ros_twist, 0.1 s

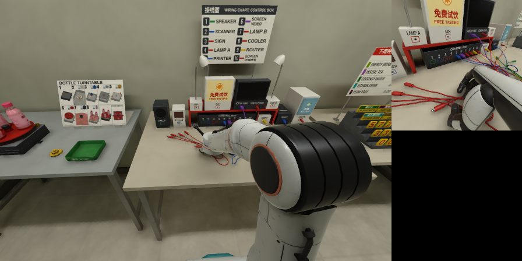R 678 53 11, 40 33 -86, 64 -77 0, 18, tips 24 39 154, 24 95 156, 9 62 105, -14 57 94, -31 55 84. Base. Head -3 37. Camera 28 152 622, 80 -4 -60, -5 -100 0

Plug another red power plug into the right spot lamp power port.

twist: {linear: {x: 0.003, y: -0.002, z: -0.014}, angular: {x: 0.00, y: 0.00, z: 0.00}}
gripper: {position: 0.018}
thumb: {thumb_x: 0.000, thumb_y: 0.000, thumb_z: 0.000}
index: {index_x: 0.000, index_y: 0.000, index_z: 0.000}
middle: {middle_x: 0.000, middle_y: 0.000, middle_z: 0.000}
ring: {ring_x: 0.000, ring_y: 0.000, ring_z: 0.000}
little: {little_x: 0.000, little_y: 0.000, little_z: 0.000}
cmd_vel: {linear: {x: 0.000, y: 0.000}, angular: {z: 0.00}}
head: {pan: 0.00, tilt: 0.00}
